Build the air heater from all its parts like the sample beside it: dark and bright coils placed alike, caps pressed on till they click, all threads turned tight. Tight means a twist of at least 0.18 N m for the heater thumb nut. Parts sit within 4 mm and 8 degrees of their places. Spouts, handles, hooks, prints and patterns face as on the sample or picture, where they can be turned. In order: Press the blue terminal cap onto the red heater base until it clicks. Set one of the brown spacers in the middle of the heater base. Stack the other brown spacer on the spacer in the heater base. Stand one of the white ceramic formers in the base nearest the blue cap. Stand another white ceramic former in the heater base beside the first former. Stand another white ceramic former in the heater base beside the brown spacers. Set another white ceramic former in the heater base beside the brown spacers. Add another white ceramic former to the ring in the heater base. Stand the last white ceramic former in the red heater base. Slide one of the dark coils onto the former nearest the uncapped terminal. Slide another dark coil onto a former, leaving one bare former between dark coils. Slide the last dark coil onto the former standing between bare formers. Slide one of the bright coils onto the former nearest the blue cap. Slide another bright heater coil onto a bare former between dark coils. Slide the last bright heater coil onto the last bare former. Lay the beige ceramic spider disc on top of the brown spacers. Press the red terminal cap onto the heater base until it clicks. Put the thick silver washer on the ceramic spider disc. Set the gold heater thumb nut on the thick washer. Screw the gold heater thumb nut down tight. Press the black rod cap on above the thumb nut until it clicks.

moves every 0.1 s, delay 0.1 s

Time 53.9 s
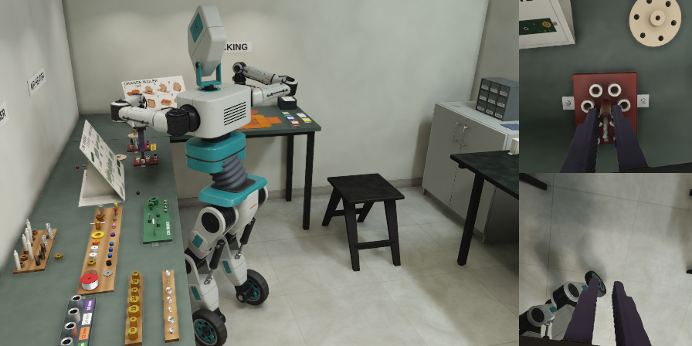C523 R476681875502600492597500523019e540632848 L351708807500600500468500595019e352635733

L500473500
L500462499
L500457495e500473496
L500457488500500500507e497474489
L501466473499499501500
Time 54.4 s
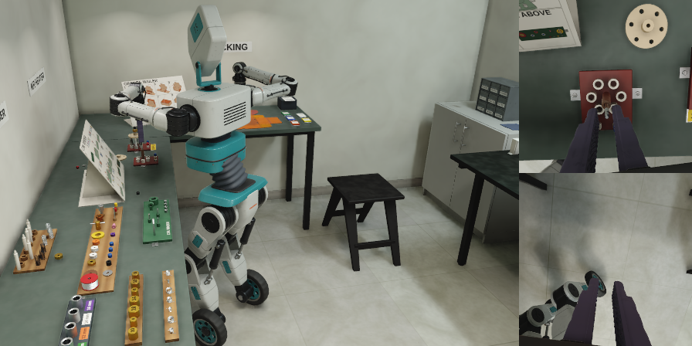C523 R476681875502600492597500523019e540632848 L351692806500600500467500595019e352626731

L501477459499497501500
L501488451499497501500
L501494447499497501500
L502497447499496501500
L502498447498496501500
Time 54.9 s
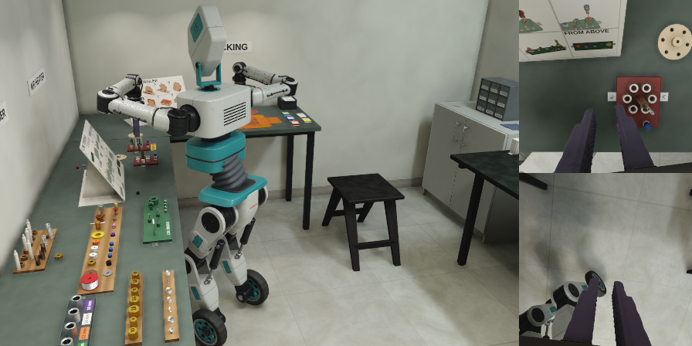C523 R476681875502600492597500523019e540632848 L352680784497600500464499593026e345619710

L501499446498497501500
L501499446498497502500
L501498446498496502500
L501498447498496501500e507500451
L500498447498496501500e510502450
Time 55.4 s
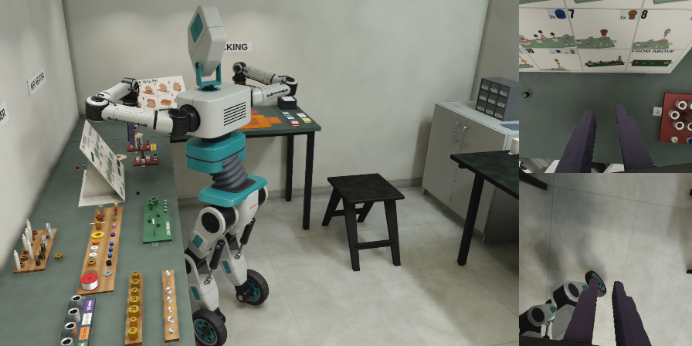C523 R476681875502600492597500523019e540632848 L352679755493600498457499590026e344619683

L500498446498497501500e514505450
L500499446498497501500e518507450
L500499446498496501500
L500498447498496501500
L500498447498497501500
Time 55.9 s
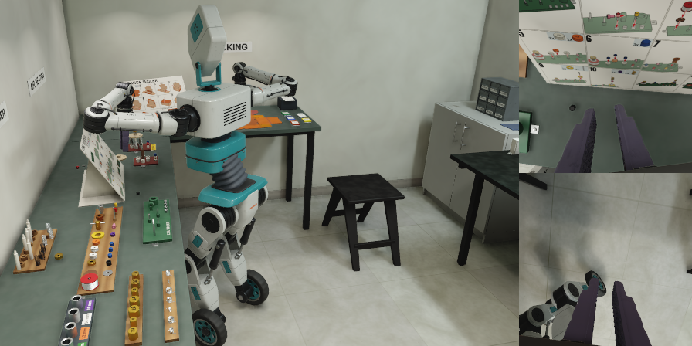C523 R476681875502600492597500523019e540632848 L352678725491599496451499587026e353622654

L499498446498497502500
L498499446498496502500
L496499447498496501500
L495499447498496501500
L493499447498496502500
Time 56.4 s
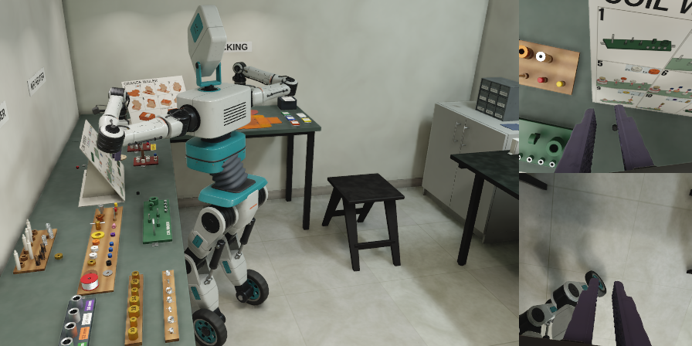C523 R476681875502600492597500523019e540632848 L352677696488599493446499584026e373632630

L491500447498497502500
L490500447498497501500
L488500447497496502500e542502485
L486501448497496502500e540490488
L484501448498496502500e537484491
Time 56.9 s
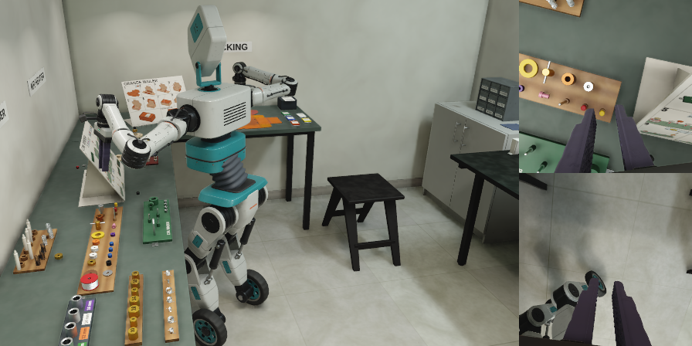C523 R476681875502600492597500523019e540632848 L347676667486598490440500580026e398639618

Re500500500 L482501449498496502500e532480495
L481501449497496502500e526474497
L481501450497496503500e520479499
L480502450498497503500
L479502450498497503500
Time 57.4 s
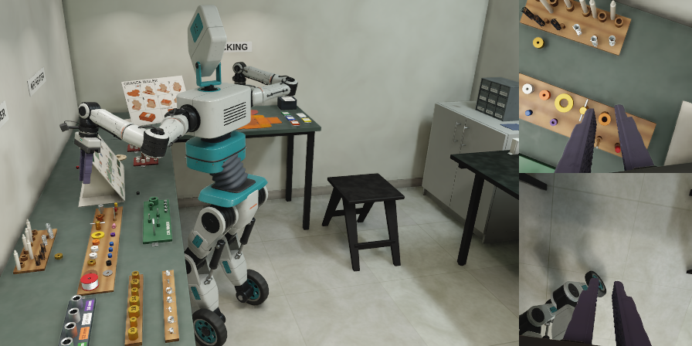C523 R476681875502600492597500523019e540632848 L338677638484598485434501575026e414628616

L479503450498496502500
L480503451498496502500e494501500
L479503451498496502500e491504500
L478503451497496502500e487503501
L477503451497496502500
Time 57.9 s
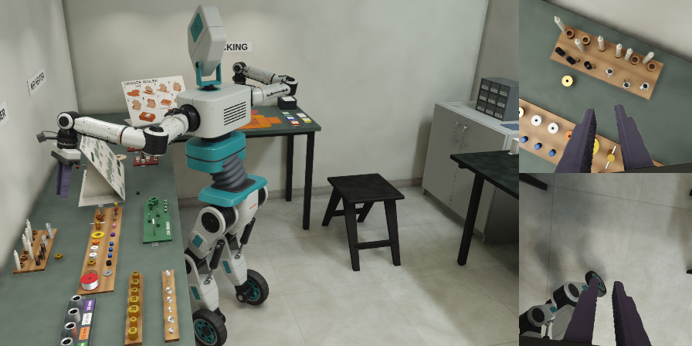C523 R476681875502600492597500523019e540631847 L327678611482597482429500571026e412628616

L477502451497496503500
L477503452498496503500
L477503452498497502500
L477504452497497502500e465506508
L478509456497496502500
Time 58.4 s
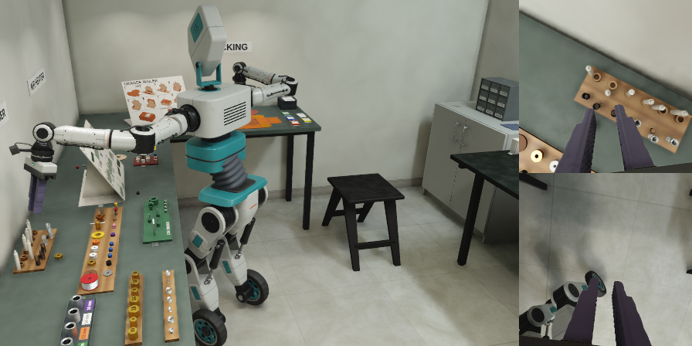C523 R476681875502600492597500523019e540632848 L315680583480595477425500566026e400628618

L480516462497497502500
L486524474498498502500
L492530486498499501500
L496525494
L498516498
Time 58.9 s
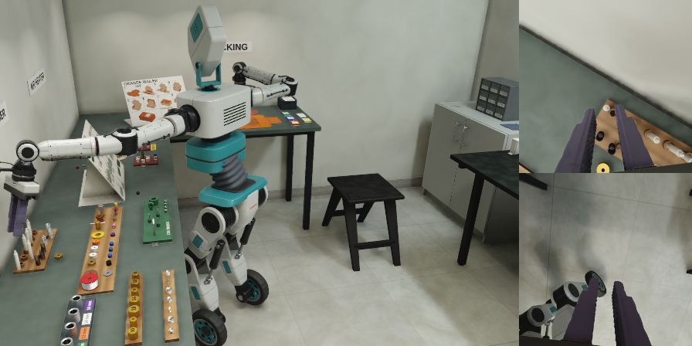C523 R476681875502600492597500523019e540632848 L307690566479594474422500562026e385631623

L499508500
L499503501
hold
hold
L500506500
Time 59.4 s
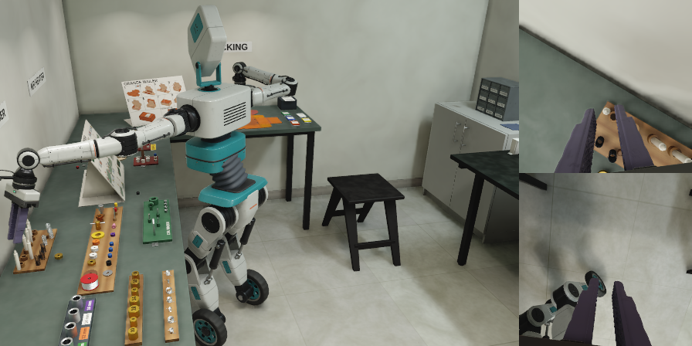C523 R476681875502600492597500523019e540632848 L307695565479594473422500562026e385632623

L500512500
L500516500
L500519501
L500521501
L500521500
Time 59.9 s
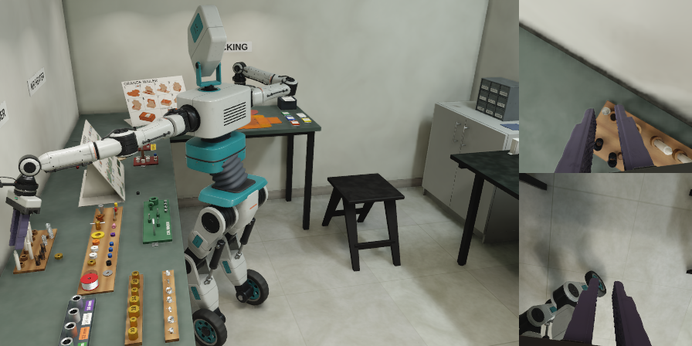C523 R476681875502600492597500523019e540632848 L307702565479594473422500562026e385632623

L500518500
L500513500
L500508500
L501504500
hold
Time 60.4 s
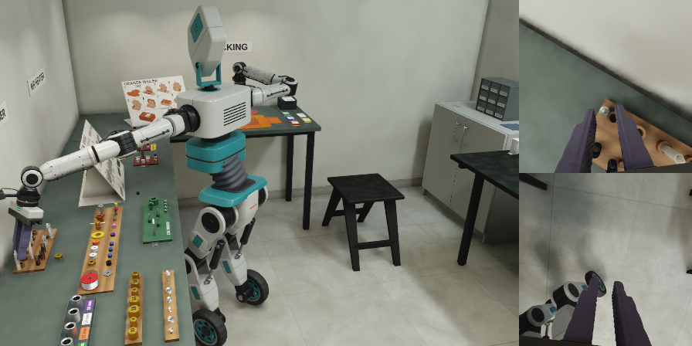C523 R476681875502600492597500523019e540632848 L307710565479594473422500562026e383634624

L500500500
L500500500500499500483
hold
hold
hold
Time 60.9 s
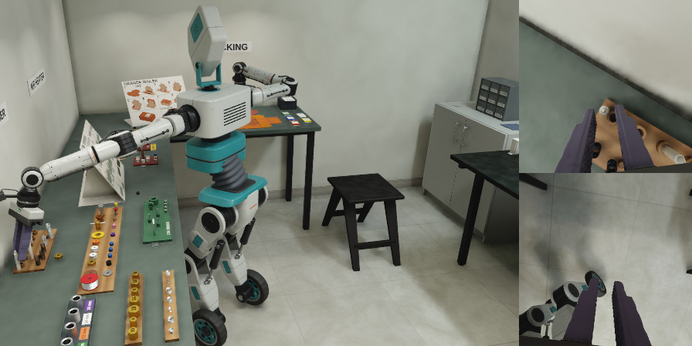C523 R476681875502600492597500523019e540632848 L307711565479594473421500562026e383634624

hold
hold
hold
hold
L500493500
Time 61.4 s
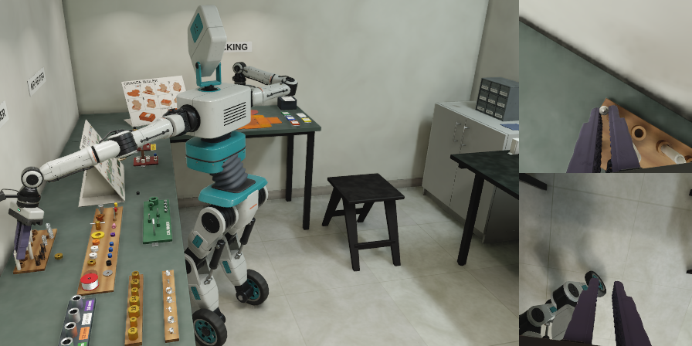C523 R476681875502600492597500523019e540632848 L307711565479594473421500562010e383634624

L500485500
L500472500
L500461500
L501455501
L502454504e505497498
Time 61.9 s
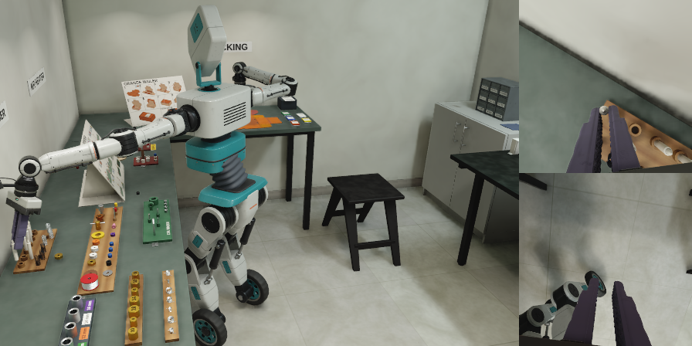C523 R476681875502600492597500523019e540632848 L307699565479594473421500562010e385632623

L506458514e515498494
L511464526501500500500
L518477537
L521491546501501499500
L522499551e532498491
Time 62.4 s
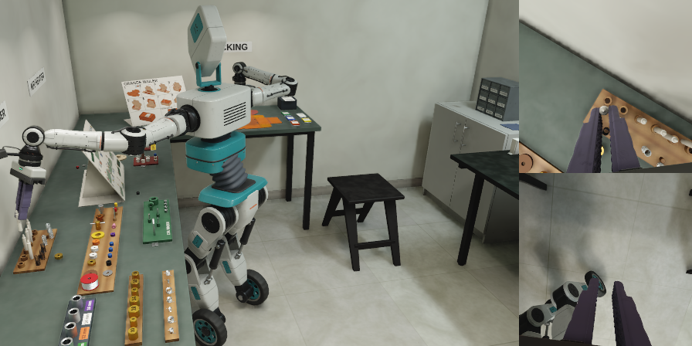C523 R476681875502600492597500523019e540632848 L312678576479594473421500562010e396629619

Re501500499 L522501552502500499500e528500494
L522501551e525500496
L523501551502500498500e518499498
L523501552e514498499
L523501552502500498500e512500499
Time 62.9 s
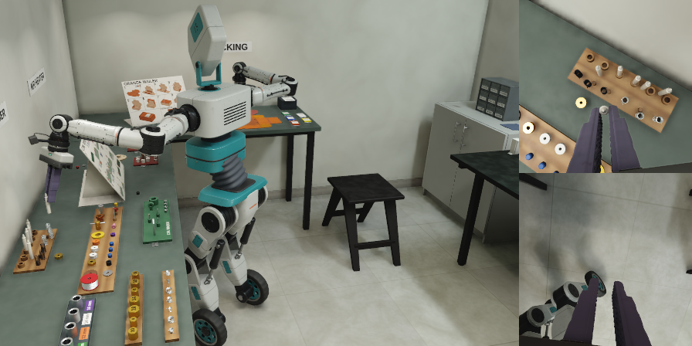C523 R476681875502600492597500523019e540632848 L324677603479594474421500562010e411628616

L522500552503501498500e508502499
L521501552
L520501553
L520501553503500498500
L519501553
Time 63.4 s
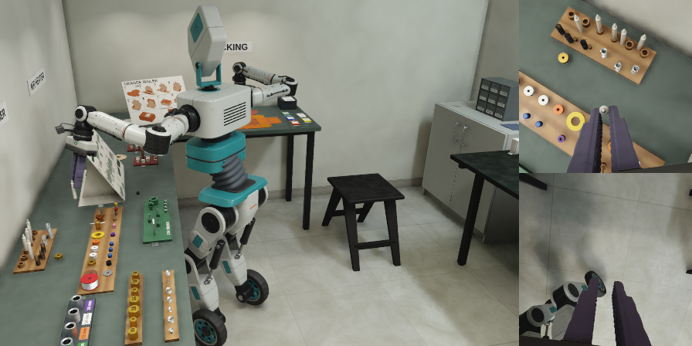C523 R476681875502600492597500523019e540632848 L335677631480595475422500562010e415627616

L518501553503500498500
L518501554503501498500
L518501554502501498500
L517501554502500497500
L516501554503500497500
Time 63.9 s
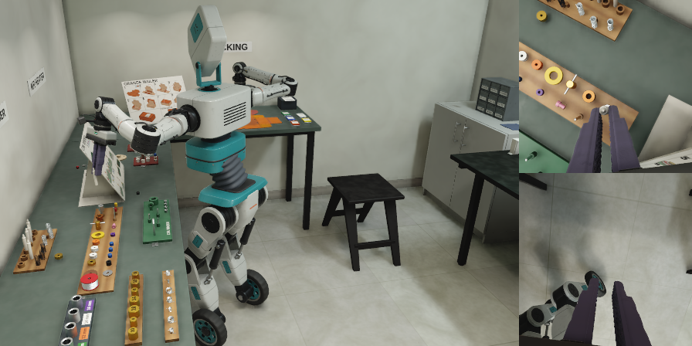C523 R476681875502600492597500523019e540632848 L345676660482596478422500563010e403627617

R500500500 L515501554503501498500
L514501552502501498500
L510501543
L507501535501501498500e462508525
L506501530
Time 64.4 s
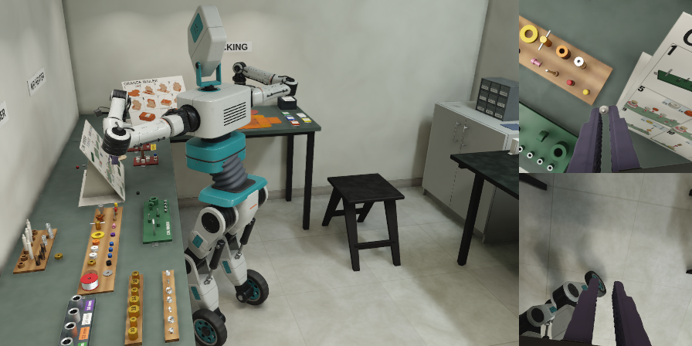C523 R476681875502600492597500523019e540632848 L353677687485597481423500563010e375632629

L506501532
L506500542501501500500
L506500551
L506501554500502500500e467475552
L504501554e476465552
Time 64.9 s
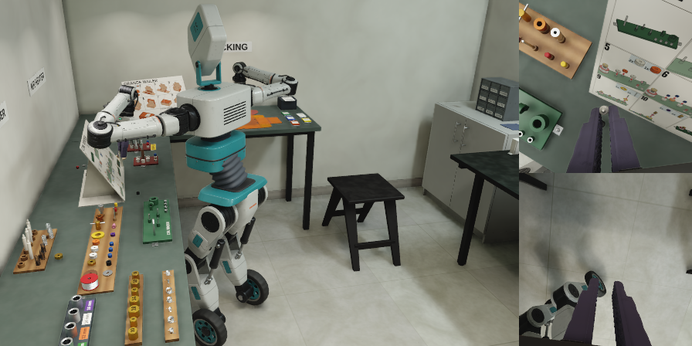C523 R476681875502600492597500523019e540632847 L356677712486597482424501565010e351628656

L502500554500501501500e482466552
L501501554500502501500e488467553
L501501554500502501500e494469554
L501501554500502501500e497480555
L500501554500503501500e499491555
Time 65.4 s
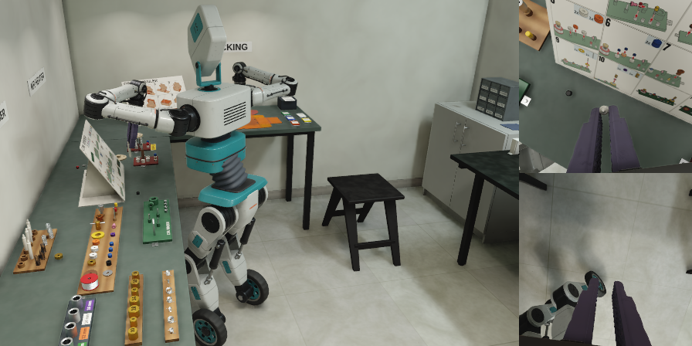C523 R476681875502600492597500523019e540632848 L357677739483597480425501567010e345613681

L500501555500503501500e502496554
L500501555500502501500e507494553
L500501554500502501500e514488551
L500501554500503501500e517492550
L500501555500503501500
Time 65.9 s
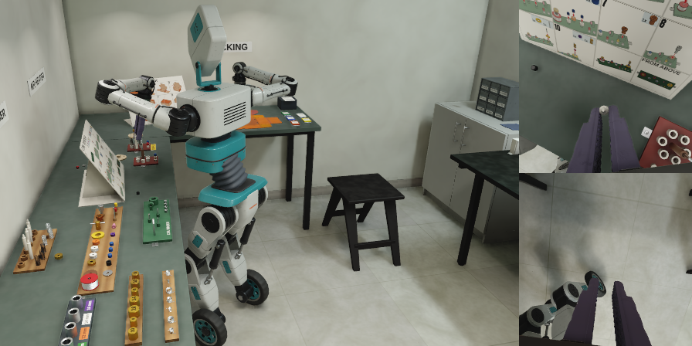C523 R476681875502600492597500523019e540632848 L358678769480596478428501569010e349607712

L500501555500503501500
L499502554500503502500
L500503554500503502500
L500507551500502501500
L499516543500502501500
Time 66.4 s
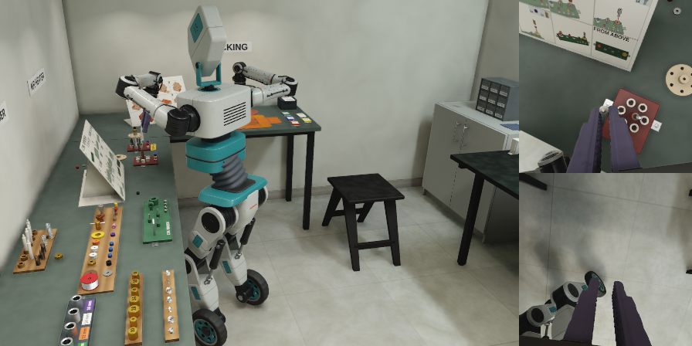C523 R476681875502600492597500523019e540632848 L358679798477594477430501572010e362611740

L499526531500502501500
L499533519
L499536509
L498538503
L500534501
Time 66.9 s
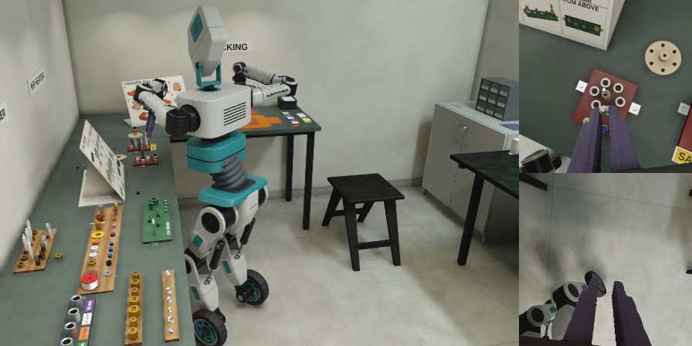C523 R476681875502600492597500523019e540632848 L358693813475594476432500573010e374622755

L500524500
L501514500
L500507500
hold
hold
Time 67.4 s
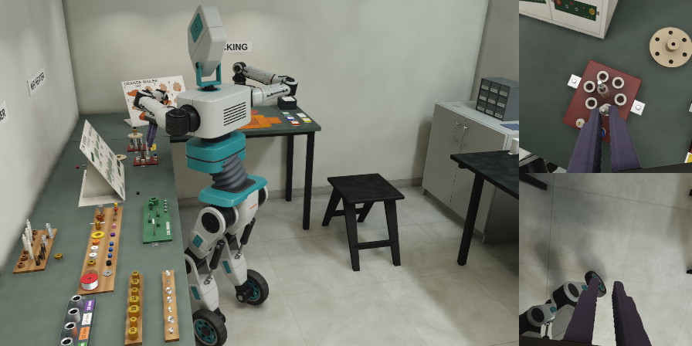C523 R476681875502600492597500523019e540632848 L358704813475594476432500573010e373629755

L500504500
L500508500
L501508500e499508500
L501507501e500510501
L500507500e499508499
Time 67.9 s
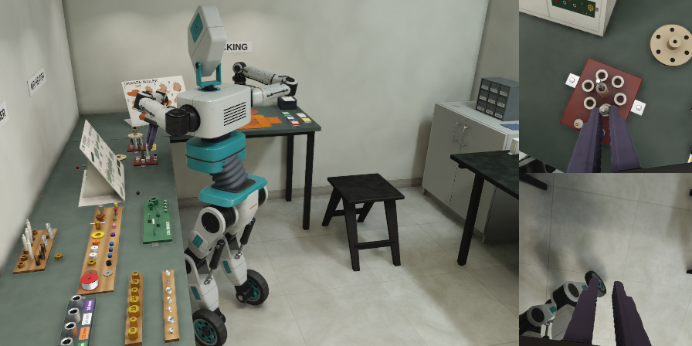C523 R476681875502600492597500523019e540632848 L358707813475594477432500573010e373632755

L500507500e499507499
L500507500e499507500
L500506500
L500503500
hold
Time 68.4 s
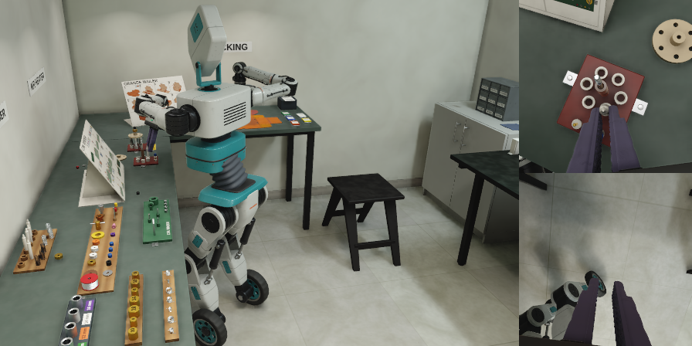C523 R476681875502600492597500523019e540632848 L358711813475594477432500573010e373635755

hold
L500501500500500500506
hold
hold
L500501500
hold
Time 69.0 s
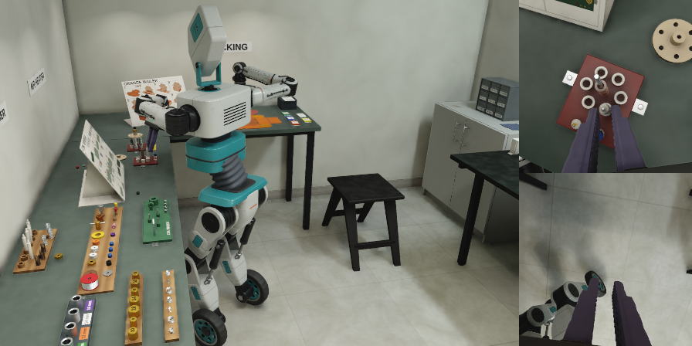C523 R476681875502600492597500523019e540632848 L358711814475594477432500573016e373635755

hold
hold
hold
hold
L500493500
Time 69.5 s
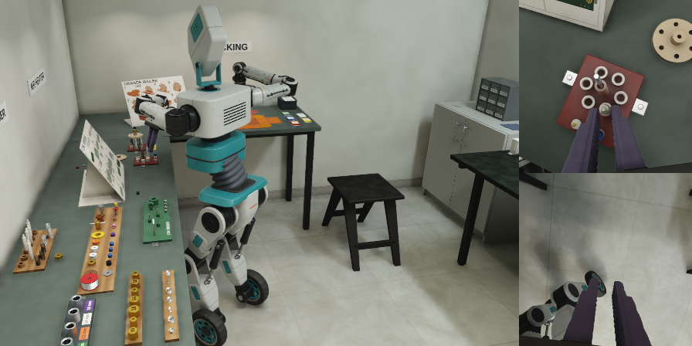C523 R476681875502600492597500523019e540632848 L358711814475594477432500573016e373635755

L500484500
L500472500
L500462499
L500456493500499499500
L500457485501497499505
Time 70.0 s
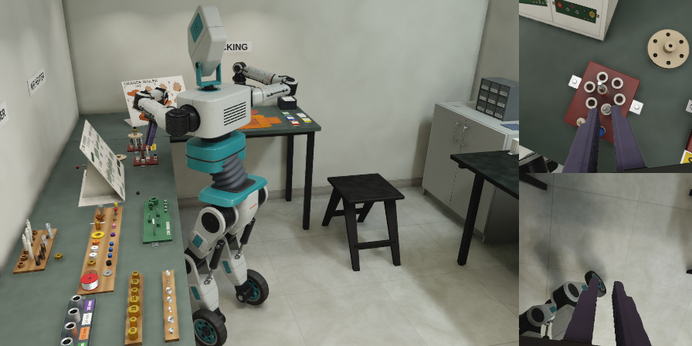C523 R476681875502600492597500523019e540632848 L358699813475594477432500573016e372628754

L501469470501493498500
L502483455502490497500e466480460
L502493448502488497500e466480451
L502498445502487497500e470485450
L502501445502487497500e473493449
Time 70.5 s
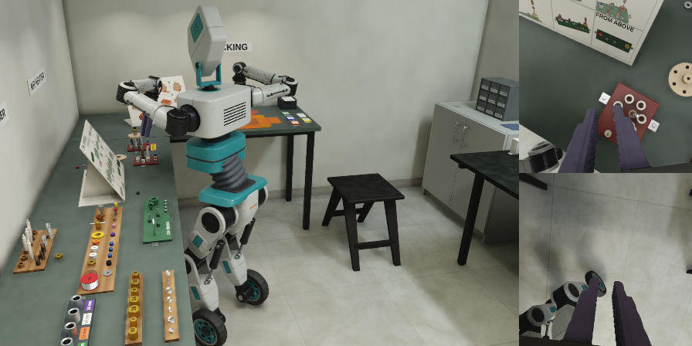C523 R476681875502600492597500523019e540632848 L358685795481596478423499563021e358616736

L502502445503487497500
L503502446503487497500
L503501446502487497500
L502501446502487498500
L501501446503487498500
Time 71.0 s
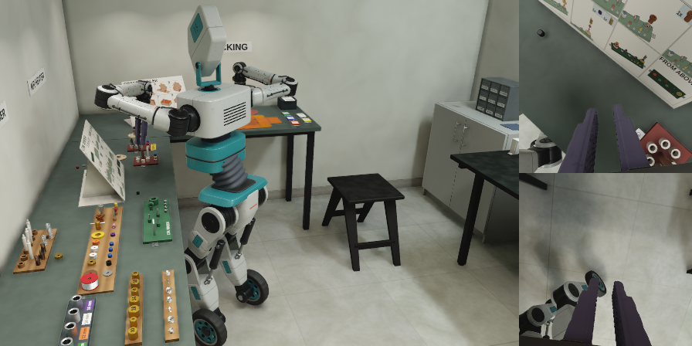C523 R476681875502600492597500523019e540632848 L360685765490598481410499543021e345613706

L502501446503488498500
L502501446503488498500
L502501446503487498500
L501501446503487499500e518511436
L501501447503488499500e525513436
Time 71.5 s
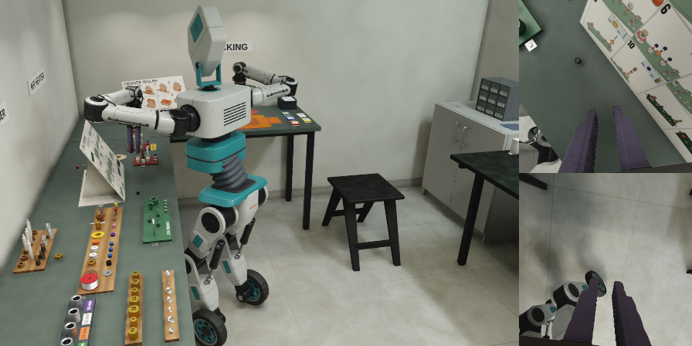C523 R476681875502600492597500523019e540632848 L361685735497599487402499521021e347617671

L501501447503488499500e532519437
L501501446502487499500e539522439
L501501446503487499500e546528445
L501501446503488499500
L500501445503488500500
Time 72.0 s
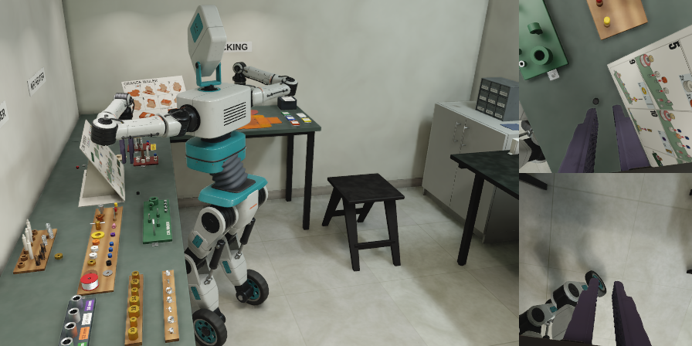C523 R476681875502600492597500523019e540632848 L361685706500600494400500497021e367629636

L500500446503487501500
L500501447503487500500
L500501446502488500500e565512480
L500501445502488501500e566499486
L497500445502487501500e561490491
